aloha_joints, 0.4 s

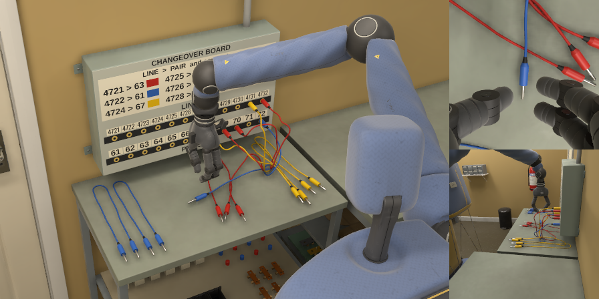R joints 118 18 -126 90 -61 28 -29, 845 -71 110, -1 4 -100, -99 -16 1, 23, tips 0 -23 176, 15 22 178, -15 22 178. Torso joints 597. Base. Camera -484 616 1312, 69 -40 -60, -48 -88 3
[2.058, 0.317, -2.203, 1.573, -1.071, 0.480, -0.498, 0.15, 0.000, -0.023, 0.176, 0.015, 0.022, 0.178, -0.015, 0.022, 0.178, 0.597, 0.000, 0.000, 0.000]

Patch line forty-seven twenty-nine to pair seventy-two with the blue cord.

[1.973, 0.278, -2.214, 1.517, -1.087, 0.465, -0.512, 0.12, 0.000, -0.021, 0.176, 0.015, 0.020, 0.178, -0.015, 0.020, 0.177, 0.597, 0.000, 0.000, 0.000]
